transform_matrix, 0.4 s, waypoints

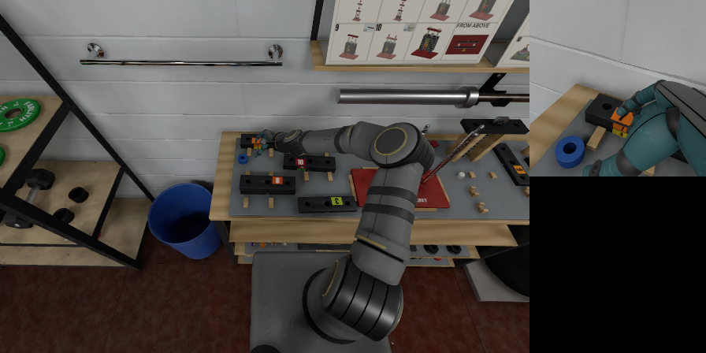R 583 187 102, 0 60 -80, 100 -1 -1, 45, tips 13 0 105, 13 79 106, 5 36 62. Base. Head 0 57. Camera 11 158 786, 54 0 -84, 0 -100 0
matrix: 0.013 1.000 -0.003 0.583 0.796 -0.008 0.605 0.187 0.605 -0.010 -0.796 0.102; gripper: 0.045; thumb: 0.013 0.000 0.105; index: 0.013 0.079 0.106; middle: 0.005 0.036 0.062
base: 0.000 0.000 0.000
head: 0.001 0.998

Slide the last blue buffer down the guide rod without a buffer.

matrix: 0.015 1.000 0.008 0.587 0.796 -0.017 0.605 0.210 0.605 -0.002 -0.796 0.093; thumb: 0.012 0.001 0.105; index: 0.013 0.078 0.106
